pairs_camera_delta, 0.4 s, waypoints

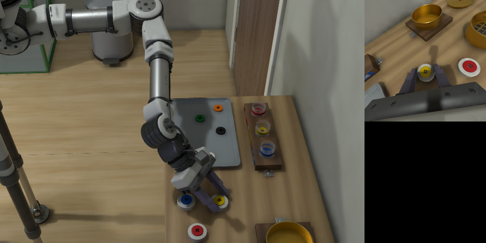R 87 187 1152, 63 73 25, -49 63 -61, 43. Base. Camera 975, 0 -70 -72

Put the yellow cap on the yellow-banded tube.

position x=+17 y=-59 z=-8 rotation rx=+0.0 ry=-0.7 rz=-0.7 grip=-13
